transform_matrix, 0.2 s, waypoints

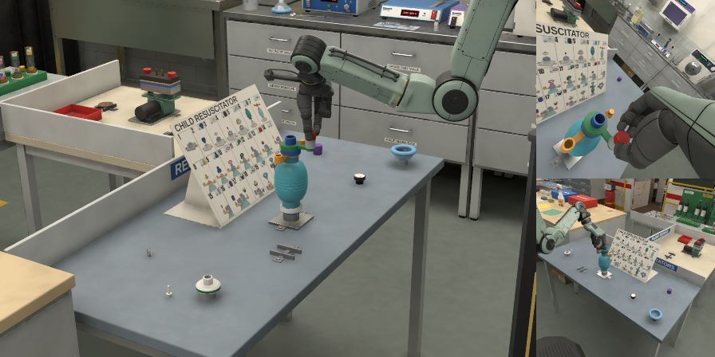R 514 165 267, 0 0 -100, 55 -83 0, 20, tips 19 36 148, 31 75 150, 7 75 150, -13 52 67. Base. Camera -903 1617 994, 68 -62 -39, -68 -73 -2
matrix: 0.832 0.555 -0.002 0.514 0.555 -0.832 0.001 0.165 -0.001 -0.002 -1.000 0.267; gripper: 0.020; thumb: 0.019 0.036 0.148; index: 0.031 0.075 0.150; middle: 0.007 0.075 0.150; ring: -0.013 0.052 0.067
base: 0.000 0.000 0.000

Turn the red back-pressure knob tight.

matrix: 0.832 0.555 -0.002 0.514 0.555 -0.832 0.002 0.165 -0.001 -0.003 -1.000 0.267; gripper: 0.022; thumb: 0.019 0.035 0.147; index: 0.031 0.077 0.150; middle: 0.007 0.077 0.150; ring: -0.013 0.051 0.067
